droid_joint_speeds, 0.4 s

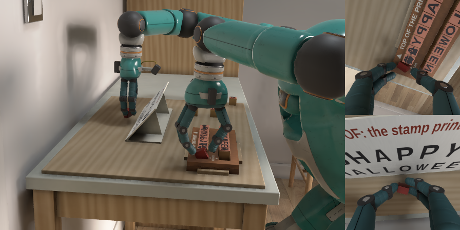R joints 123 56 -77 89 99 -91 -19, 566 -116 48, 0 0 -100, 19 98 0, 16, tips 0 -17 145, 12 14 146, -12 19 147. L joints 114 86 -66 131 -77 90 -100, 414 219 60, 4 -1 -100, -99 -15 -4, 30, tips 0 26 145, 12 -22 146, -12 -22 146. Torso joints 318. Base. Camera 559 1097 382, -9 -96 -28, -100 8 3

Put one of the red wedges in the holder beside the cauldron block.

[0.00, 0.00, 0.00, 0.00, 0.00, 0.00, 0.00, 0.99, 0.000, 0.000, 0.000, 0.000, 0.000, 0.000, 0.000, 0.000, 0.000, -0.01, -0.28, -0.08, -0.49, 0.32, 0.33, -0.19, 0.76, 0.000, -0.003, 0.001, 0.000, 0.000, 0.000, 0.000, 0.000, 0.000, 0.000, 0.000, 0.000, 0.000]
